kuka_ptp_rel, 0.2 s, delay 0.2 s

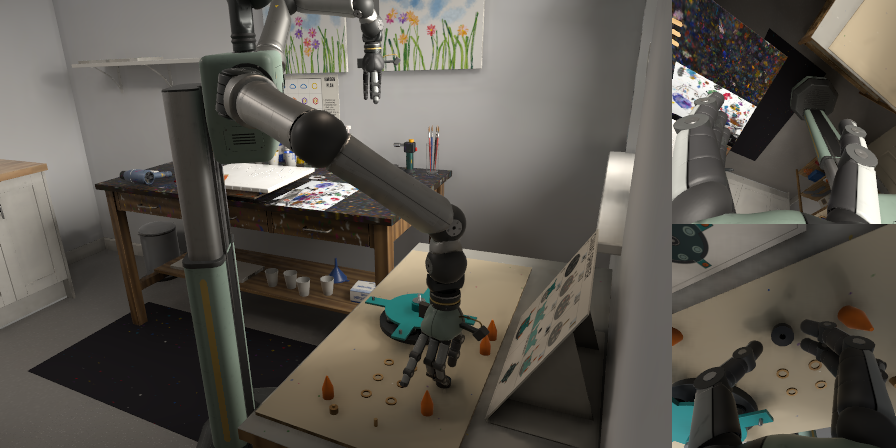R joints 77 63 -117 72 -52 5 -123, 471 -551 855, -1 0 -100, -70 -71 1, 44, tips 0 -34 145, 23 27 146, 0 27 146, -23 101 130. L joints -8 134 17 114 -74 42 -140, 425 387 1311, 0 0 -100, 0 -100 0, 126, tips 0 76 145, 23 -74 147, 0 -74 147, -23 -74 147. Torso joints 879. Base. Camera 267 -1434 1491, 0 94 -33, 100 -2 -5

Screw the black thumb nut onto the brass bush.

R: PTP_REL {A1 -1.81, A2 -1.43, A3 -0.03, A4 -2.07, A5 1.57, A6 0.61, A7 -0.05}
R: GRIP(41.8)
R: SET_thumb({thumb_x 0.0, thumb_y 1.1, thumb_z 0.5})
R: SET_middle({middle_x 0.0, middle_y 1.1, middle_z -0.2})
